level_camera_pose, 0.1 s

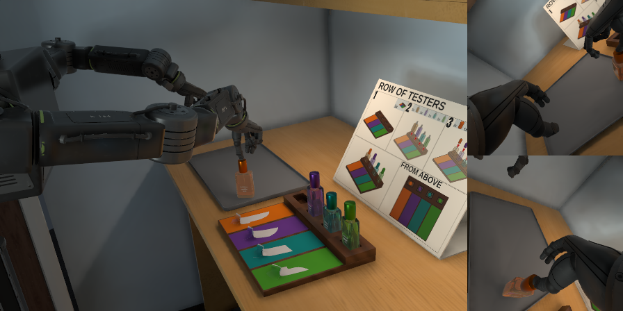R -24 481 1150, -3 100 3, 52 -1 86, 32, tips 12 17 104, 20 62 105, 5 62 105, -8 34 56, -18 33 50. L -148 421 1311, 0 100 1, -95 0 -33, 39, tips 12 -14 105, 20 -65 105, 5 -65 105, -8 -34 55, -18 -33 50. Base. Camera 604, -5 39 92, 99 12 0
R494620537497600503552499586032t500500500i500500500m500500500r500500500l500500500 L463605578500600501405500467039t500500500i500500500m500500500r500500500l500500500 B500500500

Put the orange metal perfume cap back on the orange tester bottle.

R494619537498600504552498585033t500499501 L464606578500600501405500467039l500500499
